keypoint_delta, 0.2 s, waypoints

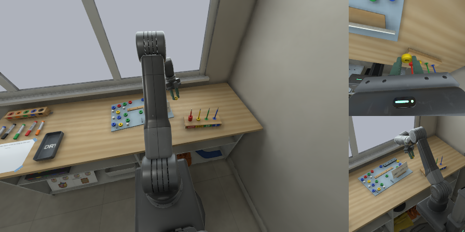R 10 610 706, 25 91 -33, 80 0 60, 28. Base. Head -11 49. Camera 764, 0 76 66, 100 0 0

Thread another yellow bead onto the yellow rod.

R550488478509499509467500470 B500500500
